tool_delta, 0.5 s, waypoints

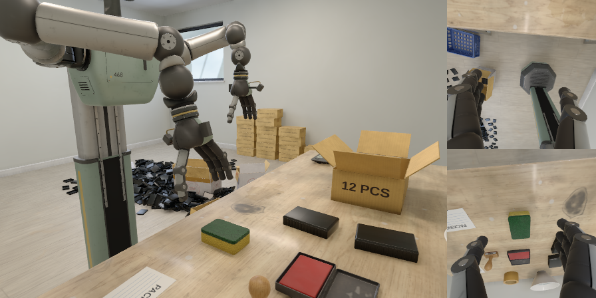R -48 213 602, 24 96 -13, 59 -4 81, 120, tips 0 -70 145, 23 68 147, 0 68 147, -23 67 147. L 67 122 1119, 0 100 0, -59 0 -81, 126, tips 0 76 145, 23 -74 147, 0 -74 147, -23 -74 147. Camera 340, 0 22 98, 100 1 0

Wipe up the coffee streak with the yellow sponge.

R508500485500501500501t500500500i500500500m500500500r500500500 L501500500
